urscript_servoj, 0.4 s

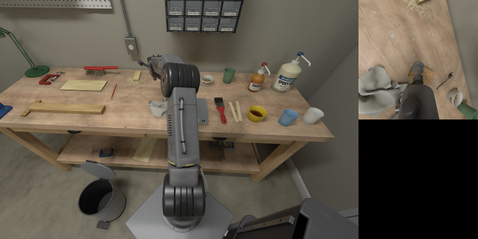R joints 48 43 21 74 -18 30 125, 634 -391 1005, 52 -28 -81, 36 -78 51, 40. Torso joints 463. Base. Camera -8 93 1516, 44 -49 -75, -74 -67 0
servoj([0.8429, 0.7480, 0.3674, 1.2834, -0.3191, 0.5245, 2.1827])
rq_move(0)
set_torso([0.463])
set_base([0.000, 0.000, 0.0000])

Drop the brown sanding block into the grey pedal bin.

servoj([0.8404, 0.7472, 0.3650, 1.2840, -0.3205, 0.5239, 2.1854])
set_base([0.000, 0.000, -0.0444])
